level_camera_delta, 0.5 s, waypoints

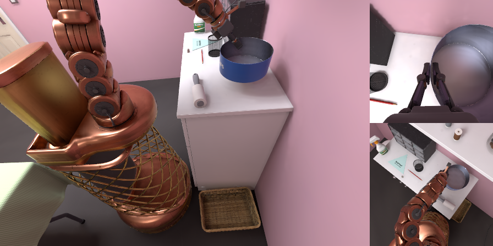R 190 330 744, 62 78 9, 14 1 -99, 6. Camera 1323, -9 73 68, 99 13 0

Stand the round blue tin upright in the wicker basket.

R502497302490497499496
